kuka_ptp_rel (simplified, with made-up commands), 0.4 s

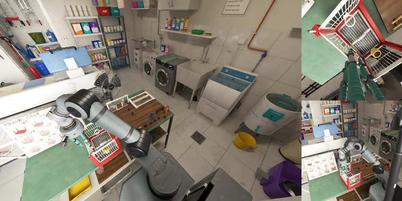R joints -7 -30 39 89 -16 61 17, 545 267 173, 0 0 -100, 6 -100 0, 35. Torso joints 846. Base. Camera 6 117 848, 59 -47 -66, -62 -78 0

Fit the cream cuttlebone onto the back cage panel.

PTP_REL {A1 0.37, A2 -0.40, A3 2.21, A4 1.12, A5 1.22, A6 -4.00, A7 1.24}
GRIP(0.0)
